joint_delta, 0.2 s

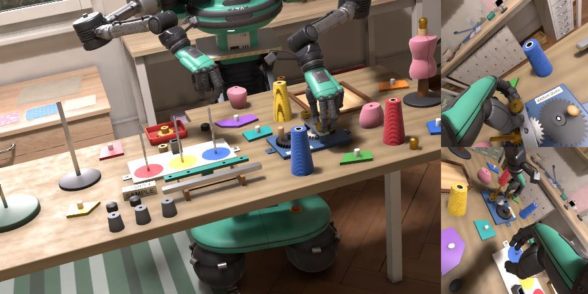R joints 75 58 -64 108 80 -62 2, 517 -134 141, 0 0 -100, 71 71 0, 30, tips 15 24 125, 24 69 125, 6 69 126, -10 40 66, -22 39 60. L joints 85 26 -83 73 45 -70 67, 663 130 63, 0 -2 -100, -97 -24 1, 32, tips 15 -23 124, 24 -71 125, 7 -71 126, -10 -41 62, -22 -40 56. Torso joints 223. Camera 2001 -187 671, -91 4 -42, 11 98 -14

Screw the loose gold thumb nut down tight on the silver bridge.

R498500499499500502499501t500500500m500500500r500500500l500500500 L510389494374465345726501t500499500i500500500m500500500r500500502l500500502 T501
